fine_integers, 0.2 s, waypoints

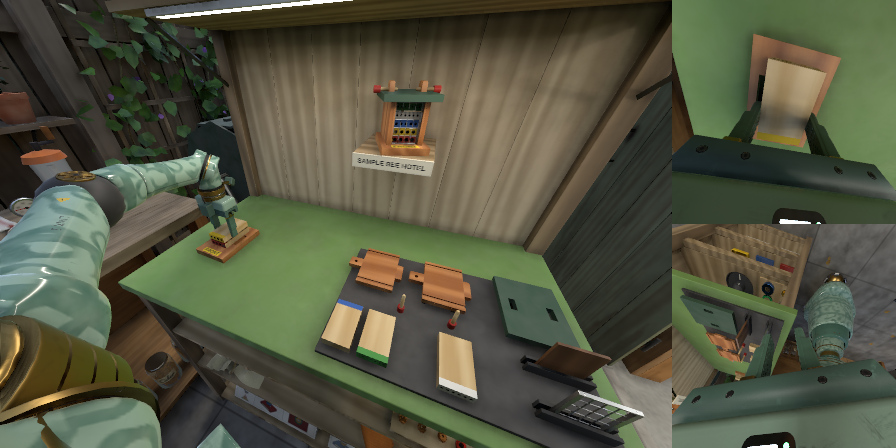R 462 -423 1038, 1 47 -88, -76 -57 -31, 31. L 448 667 915, 0 0 -100, 16 -99 0, 59. Base. Head 34 34. Camera 161 49 1338, 68 46 -57, 56 -83 0
46186,-42347,103843,-24379,11190,2642,3051,44778,66695,91495,-31297,-2543,12,5895,0,0,0,5894,6020

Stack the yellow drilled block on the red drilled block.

46186,-42368,103834,-24376,11188,2644,3051,44691,66714,91108,-31291,-2541,-8,4914,21,-19,2,5885,6023
